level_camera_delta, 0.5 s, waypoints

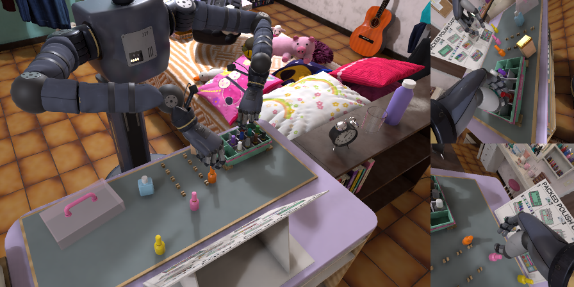R -1 669 642, -1 100 0, 92 0 -38, 24, tips 15 27 125, 23 66 125, 6 66 126, -10 40 66, -21 39 59. L 124 749 907, 1 100 -4, 34 3 94, 7, tips 15 -35 124, 24 -57 125, 6 -57 125, -10 -42 56, -22 -42 51. Base. Camera 831, 2 68 73, 100 -3 0

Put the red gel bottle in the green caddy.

R487496481500497500501t500500500i500500500m500500500r500500500l500500500 L500498500500500500510t500507500i500493500m500493500r500501500l500500500 B500500500
